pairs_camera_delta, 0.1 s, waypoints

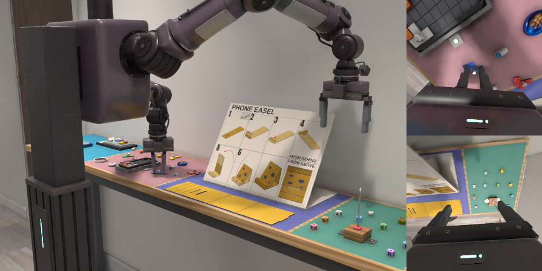R 379 -27 1215, 1 98 20, 71 14 -69, 110. L -166 128 1690, 1 98 21, 98 -5 17, 23. Base. Camera 1285, -1 -98 -20

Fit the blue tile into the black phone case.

R: position x=-1 y=+0 z=+0 rotation rx=+0.0 ry=+0.0 rz=-0.1 | L: position x=+0 y=-1 z=+0 rotation rx=+0.0 ry=-0.1 rz=-0.2 grip=-23 | base forward=+0 left=+0 turn_left=+0.0
